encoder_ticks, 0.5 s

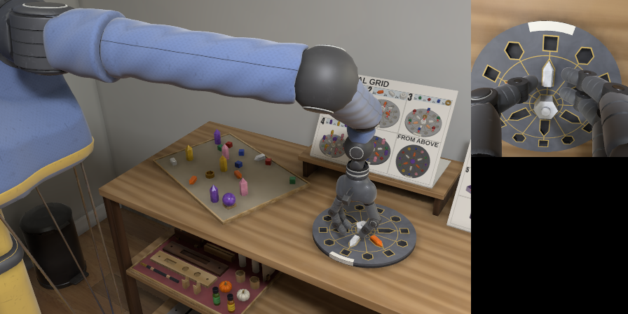R joints 80 68 -112 90 -59 -4 15, 647 -630 65, -1 1 -100, -12 99 1, 31, tips 0 -28 176, 15 26 178, -15 26 178. Torso joints 904. Base. Camera -411 -1238 981, 62 62 -48, 68 -73 -7
2957,2826,771,3076,1382,2004,2215,31,0,-28,176,15,26,178,-15,26,178,904,0,0,2048

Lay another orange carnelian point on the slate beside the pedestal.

2969,2831,778,3096,1362,1993,2228,32,0,-28,176,15,26,178,-15,26,178,905,0,0,2048
